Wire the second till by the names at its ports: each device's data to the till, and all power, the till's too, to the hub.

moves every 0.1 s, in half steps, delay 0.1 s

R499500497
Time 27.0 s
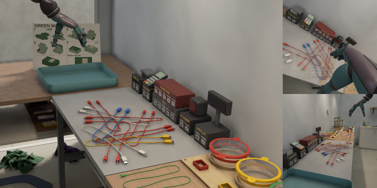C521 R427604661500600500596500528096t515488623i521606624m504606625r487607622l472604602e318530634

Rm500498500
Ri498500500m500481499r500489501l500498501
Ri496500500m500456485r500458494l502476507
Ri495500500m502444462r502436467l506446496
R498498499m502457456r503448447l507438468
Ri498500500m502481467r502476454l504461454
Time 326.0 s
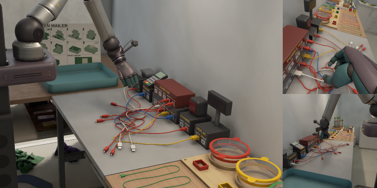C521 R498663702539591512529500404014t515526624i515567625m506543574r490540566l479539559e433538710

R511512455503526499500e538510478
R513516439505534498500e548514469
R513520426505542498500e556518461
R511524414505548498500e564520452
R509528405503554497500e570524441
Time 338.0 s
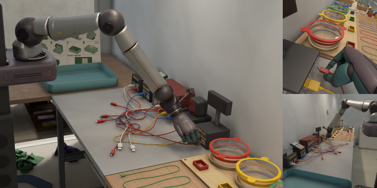C521 R560690620539591516538500408004t515530624i516554626m507545563r490543557l478541552e472575633

R505496504501500498500
Rt502511498i502490497
Rt503513497i502489496l500501499
R501498503t503514496i502487495
Rt503516495i502485494m500500499r500500499
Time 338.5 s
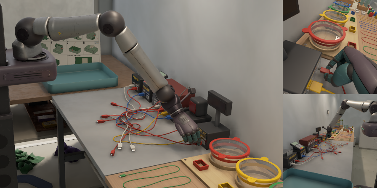C521 R561690620539591516538500408003t514531624i516554626m507545563r490543557l478541552e473576633

R505496504500504504500t505525491i505476489m499500500l501500500
R510494508504512512500t506535484i507466480
R510494512506516513500
R509498514506518507500t508536483i508465479m501500500
R508502514506512496500
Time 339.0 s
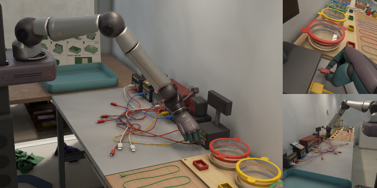C521 R562689620535592515533503406001t512533624i516554626m506545563r490543556l478542551e473577633

R508504512508500486500
R509504510507490488500
R512500509503484499500
R512494509498488510500t512534484i508465480
R514490514494496517500
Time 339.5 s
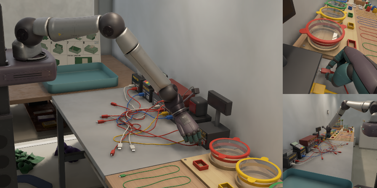C521 R563690620539590518532505405001t510534623i516554626m507545563r490543556l478542551e473578633

R511492517495506513500
R507498520500510500500
R504504517504508489500t513533484i508464478
R506506513506500485500
R508504514505494491500t514532485i508464479
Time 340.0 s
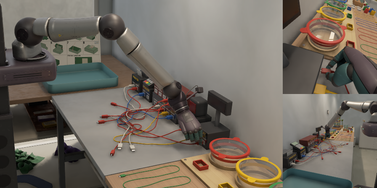C521 R563689621534593515529504404000t510535623i516555626m507545563r490543556l478542551e473579633

R511500515503494499500
hold
hold
Rt509533484i508463478
hold
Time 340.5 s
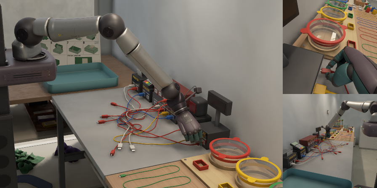C521 R563690621536592516531505405000t510535623i516555626m507545563r490543556l478542551e473579633

hold
hold
R503500508t510530487i507466481e502500507
R500500500t508521492i505475488e500498504
R498498499t503507498i502491497
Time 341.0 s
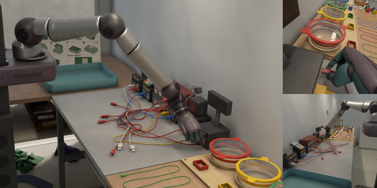C521 R564689621536592517531505405000t508535623i516555626m507545563r490543556l478542551e473579633

R499498502500498500500t500499500i500501500
Rt500497500i500503500
Rt500496500i499505500
Rt504493501i498510499m500498503r500498503l501498502
Rt507493501i499508499m500498505r500497504l501498505
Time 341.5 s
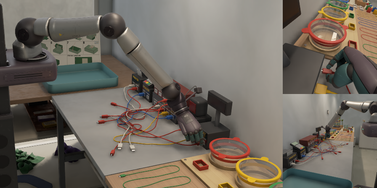C521 R564690621536592517532505405006t508530623i516559626m507545563r490543556l478542551e473578634

Rt507495501i499505499m499499508r500498506l500499504
Rt504499501i500501500l500499503
R494500500t501503500i500499500m499500504r500500502
R489500500499498497500t500505500m500500502r500500502l500500502
R482504497496496494500t500504500m500500502r500500502l500500502
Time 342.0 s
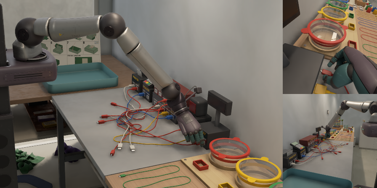C521 R564690621536592517532505405013t515526624i515565625m506543572r490540562l479539556e473578634

R474506494494494493500t500499500i500496500m500501503r500500504l500500503
R472508494494492493500t500503499i500496499m500501501r500500502
R474506494t501510497i502490497m500501498r500500499l501500499
R484504496499496497500t501517496i502485495m500500497r500500497l501500497
R492500499t501516496i502487496m500500497
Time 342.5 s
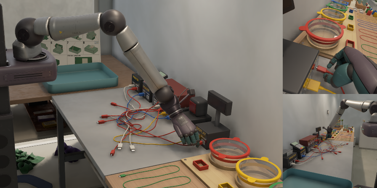C521 R559691620539591516536501407003t515532623i516558624m506544572r490540564l479539558e473575636

Rm500500497r500500497l501500498
Rt500504499i500497499m500500497r500500497l501501498
Rt500501500i500501501m500500497l500500498
Ri500500501m500500497r500500497l500500498
Rm500500497r500501498l500501498
